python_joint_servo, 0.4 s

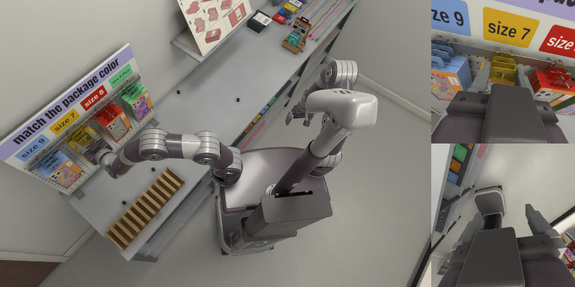R joints 8 19 33 116 0 11 -8, 345 -227 215, 0 0 -100, 0 -100 0, 94. L joints 86 29 36 82 -51 -56 26, 246 756 401, 70 69 -19, 70 -71 1, 55. Torso joints 822. Base. Camera -292 293 1435, 41 -7 -91, -11 -99 2
right.servo_j([0.139, 0.336, 0.583, 2.024, -0.001, 0.199, -0.138])
right.gripper.move(0.094)
left.servo_j([1.500, 0.514, 0.624, 1.430, -0.896, -0.981, 0.455])
left.gripper.move(0.055)
torso.move(0.822)
base.move(0.000, 0.000, 0.000)

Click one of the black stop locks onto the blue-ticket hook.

left.servo_j([1.502, 0.507, 0.627, 1.438, -0.897, -0.984, 0.453])
left.gripper.move(0.074)
